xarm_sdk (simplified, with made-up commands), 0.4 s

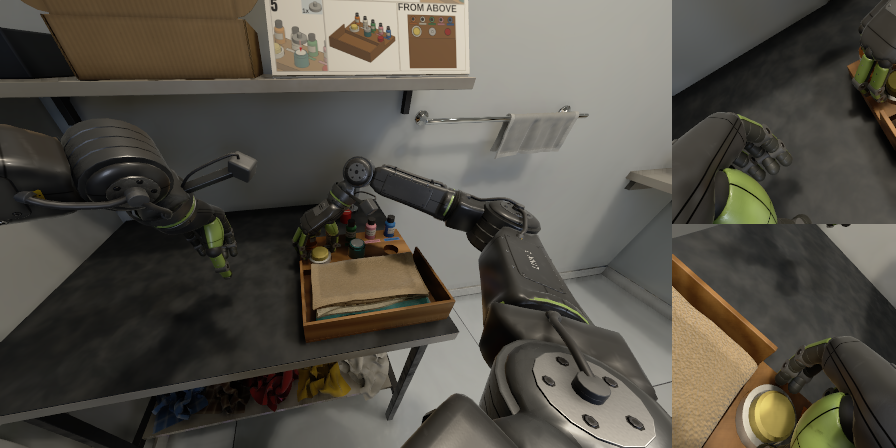R 478 -247 53, 1 0 -100, 29 96 1, 56, tips 15 11 125, 24 82 126, 6 82 125, -10 40 62, -22 39 56. L 439 -46 160, -16 -6 -99, -96 25 14, 46, tips 15 -16 124, 21 -77 125, 4 -78 125, -13 -78 122, -28 -80 109. Base. Head -33 35. Camera 95 -50 443, 68 -45 -58, -55 -84 0
right.set_servo_cartesian([478.0, -247.2, 52.8, 179.6, 0.6, 163.3])
right.set_gripper_position(493)
right.move_thumb(15.0, 11.5, 124.8)
right.move_index(23.5, 81.9, 125.6)
right.move_middle(5.9, 82.5, 125.4)
right.move_ring(-9.8, 40.0, 62.3)
right.move_little(-21.7, 38.9, 55.7)
left.set_servo_cartesian([438.7, -46.0, 160.2, 172.1, -5.7, -103.9])
left.set_gripper_position(410)
left.move_thumb(15.0, -16.1, 124.3)
left.move_index(20.9, -77.4, 125.5)
left.move_middle(3.9, -77.5, 125.2)
left.move_ring(-12.5, -77.9, 121.8)
left.move_little(-27.6, -79.8, 108.8)
base.move(0.0, 0.0, 0.0)
head.move(-33.2, 35.4)

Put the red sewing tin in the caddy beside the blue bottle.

right.set_servo_cartesian([477.7, -246.6, 88.5, 179.5, 0.7, 163.2])
right.set_gripper_position(485)
right.move_thumb(15.0, 11.8, 124.9)
right.move_index(23.4, 82.0, 125.6)
right.move_middle(5.9, 82.2, 125.5)
right.move_ring(-9.8, 40.0, 64.9)
right.move_little(-21.0, 39.1, 59.1)
left.set_servo_cartesian([438.6, -46.1, 160.2, 172.1, -5.6, -103.9])
left.set_gripper_position(409)
left.move_thumb(15.1, -15.9, 124.4)
left.move_index(20.8, -78.1, 124.9)
left.move_middle(4.0, -77.9, 125.3)
left.move_ring(-12.8, -77.5, 121.9)
left.move_little(-27.8, -79.3, 109.0)
head.move(-33.1, 35.4)
